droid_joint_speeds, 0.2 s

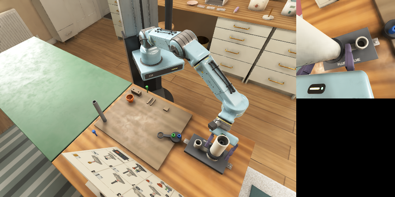R joints -5 64 15 59 -97 76 -91, 796 2 63, 39 -69 -61, -87 -49 -1, 72. Torso joints 476. Camera 978 -270 701, -62 14 -77, 31 95 -8

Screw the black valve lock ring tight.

[0.46, -0.38, 0.26, 1.00, -0.65, -1.39, 0.50, 0.00, -0.001]
